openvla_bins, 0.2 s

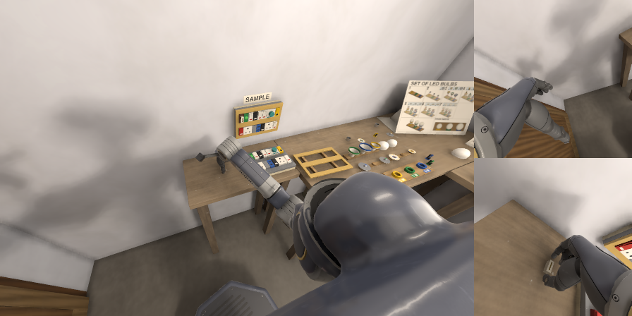R -74 42 757, 0 71 70, -29 -67 68, 25, tips 15 19 124, 15 74 126, 7 43 74, -10 40 66, -21 40 59. L -467 172 211, 0 71 70, 57 58 -59, 96, tips 15 12 123, 21 -106 124, 4 -106 125, -13 -107 122, -28 -104 102. Base. Head -35 45. Camera 585, 0 -71 -70

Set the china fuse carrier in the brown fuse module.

128 130 129 128 128 128 66 128 128 128 128 128 128 128 128 128 128 128 128 128 128 128 128 128 128 128 128 128 255 128 128 128 128 128 128 128 128 128 128 128 128 128 128 128 128 128 128 128 128
